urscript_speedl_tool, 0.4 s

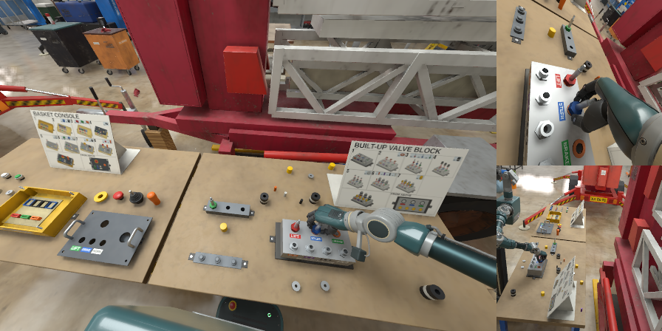R 249 609 222, -3 100 1, -76 -3 65, 21, tips 13 28 124, 23 66 125, 6 63 124, -10 41 57, -22 41 51. Base. Camera 699, 0 76 65, 100 0 0

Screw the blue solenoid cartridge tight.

speedl(in_tool([-0.001, 0.001, 0.000, 0.00, 0.02, -0.71]), a=5)
rq_move(190)
set_thumb([-0.012, -0.066, 0.024])
set_index([0.005, 0.040, 0.013])
set_middle([0.002, 0.024, 0.011])
set_ring([0.000, -0.002, 0.005])
set_little([-0.001, -0.003, 0.004])
set_base([0.000, 0.000, 0.000])
